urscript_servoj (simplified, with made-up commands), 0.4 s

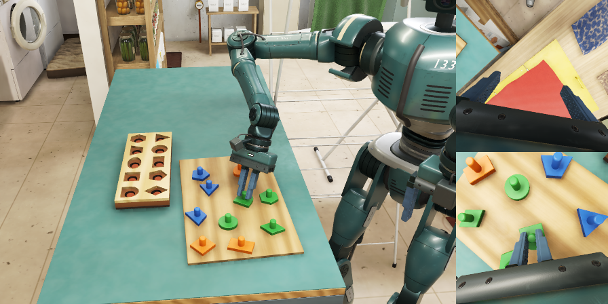R joints 80 62 -101 120 -125 59 53, 454 -232 36, 41 10 -91, 26 -97 1, 15. L joints 103 49 -89 94 -80 101 -134, 480 254 240, 0 0 -100, 0 100 0, 110. Torso joints 444. Base. Camera 1133 421 755, -58 -62 -53, -73 69 0
right: servoj([1.3971, 1.0849, -1.7670, 2.0933, -2.1832, 1.0329, 0.9275])
right: rq_move(221)
left: servoj([1.8022, 0.8637, -1.5468, 1.6479, -1.4031, 1.7566, -2.3380])
left: rq_move(0)
set_torso([0.444])
set_base([0.000, 0.000, 0.0000])

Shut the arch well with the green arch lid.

right: servoj([1.4327, 1.0986, -1.7412, 2.1111, -2.1414, 1.0750, 0.9121])
right: rq_move(227)
set_base([0.000, 0.000, 0.0001])
